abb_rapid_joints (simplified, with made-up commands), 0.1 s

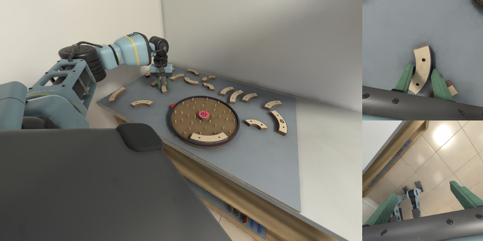R joints 154 73 -91 129 -67 105 -112, 376 -328 181, 0 0 -100, -17 -99 0, 110. L joints 129 74 -95 70 -88 87 -136, 511 620 27, 1 0 -100, -76 65 -1, 38. Torso joints 266. Base. Head 52 47. Camera 205 63 406, 42 54 -73, 79 -62 0
T_ROB_R: MoveAbsJ [153.6,73.5,-91.2,128.6,-67.4,104.6,-112.4], v10, fine, tool0;
T_ROB_R: g_MoveTo 110.0;
T_ROB_L: MoveAbsJ [128.7,74.4,-95.5,69.6,-88.4,87.3,-135.6], v10, fine, tool0;
T_ROB_L: g_MoveTo 38.2;
Set_torso [266.4];
Set_base [0.0,0.0,0.0];
Set_head [52.0,46.9];

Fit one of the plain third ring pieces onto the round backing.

T_ROB_L: g_MoveTo 23.1;
